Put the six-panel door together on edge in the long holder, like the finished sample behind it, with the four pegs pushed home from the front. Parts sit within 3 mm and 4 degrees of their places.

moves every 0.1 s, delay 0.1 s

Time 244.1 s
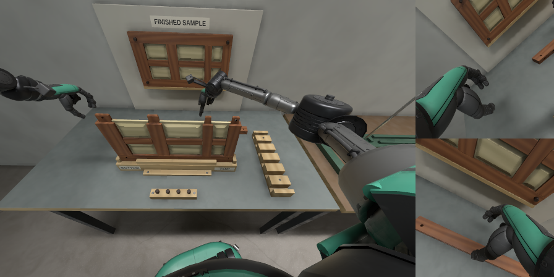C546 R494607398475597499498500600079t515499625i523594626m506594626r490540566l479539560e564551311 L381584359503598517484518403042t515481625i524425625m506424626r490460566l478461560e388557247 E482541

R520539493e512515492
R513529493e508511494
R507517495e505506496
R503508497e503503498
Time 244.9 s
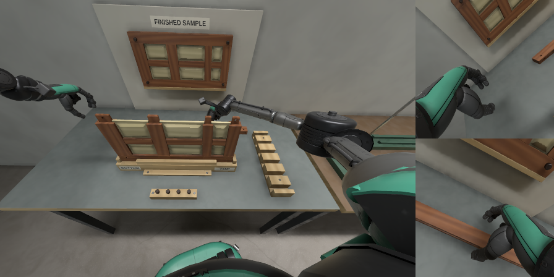C546 R504625395474597499499500600079t515499625i523594626m506594626r490540566l479539560e570558308 L381584359503598518484518403042t515481625i524425625m506424626r490460566l478461560e389557247 E482541

R500514500501500500500t500508500i500493500m501492500
R500519501t500511500i500490500m500489500
R500521501t500511500i500490500m500488500
R501520500t500510500i500490500m500488500
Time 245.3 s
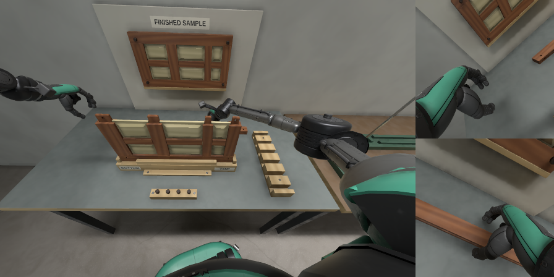C546 R504631395474597500499500600065t515506625i523587626m507586626r490540566l479539560e568560307 L381584359503598518484518403042t515481625i524425625m506424626r490460566l478461560e388557247 E482541

R500516500t500510500i500489500m500487500
R500509500t500509500i500488500m500487500
Rt500510500m500497500
Rt500499500i500493500m500501499
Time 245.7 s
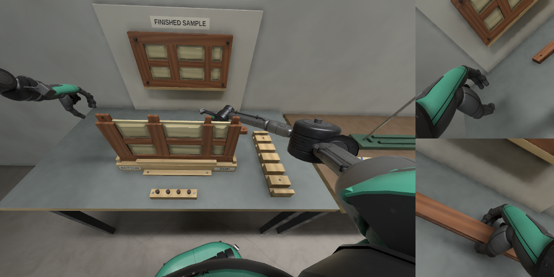C546 R504638395475597500499500600039t515518625i523573626m507572626r490540566l479539560e566563307 L381584359503598518484518403042t515481625i524425625m506424626r490460566l478461560e389557247 E482541

Rt500506499i500496499m500494498l500500499
Rt501519495i499490497m499487496r500500497l500500498
Rt503533490i498485495m499483494l501500497
Rt503535488i498485495m499484493r500500497
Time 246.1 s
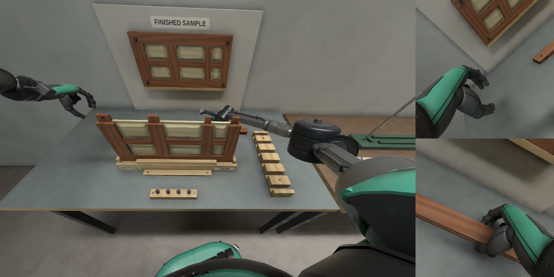C546 R504638395475597500499499600036t515518625i524569626m506569625r490540565l478539559e566563307 L381584359503598518484518403042t515481625i524425625m506424626r490460566l478461560e388557247 E482541

Rt503535488i498483495m499482493r500500497l501501497
Rt503534489r500500497
Rr500500497l500500498
Rr500501497l500500498
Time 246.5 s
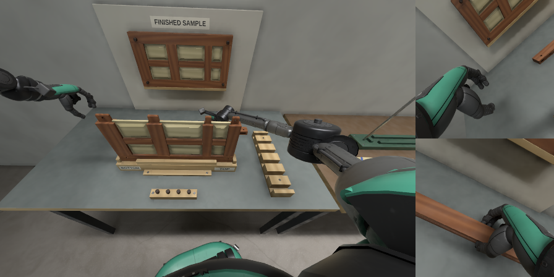C546 R504638395475597500499499600035t515520624i523570625m506569625r490540561l479540555e566563307 L381584359503598518484518403042t515481625i524425625m506424626r490460566l478461560e389557247 E482541

hold
Rr500501498l500501498 Lt500502500i500498501m500498500
R500496500
R500491500r500501498l500501498 Li500498500
